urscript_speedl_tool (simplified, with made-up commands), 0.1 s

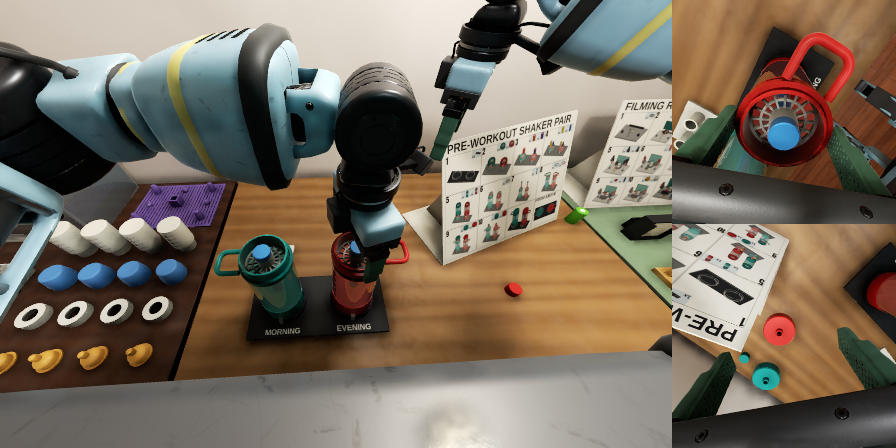R 198 212 374, 0 100 0, -52 0 -85, 98. L 36 301 194, 0 100 -1, 32 -1 -95, 86. Base. Camera 518, 0 77 63, 100 0 0

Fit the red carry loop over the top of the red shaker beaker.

right: speedl(in_tool([0.000, 0.000, 0.000, 0.00, 0.00, 0.00]), a=5)
right: rq_move(27)
left: speedl(in_tool([0.001, -0.001, 0.030, 0.00, 0.00, 0.00]), a=5)
left: rq_move(77)
set_base([0.000, 0.000, 0.00])
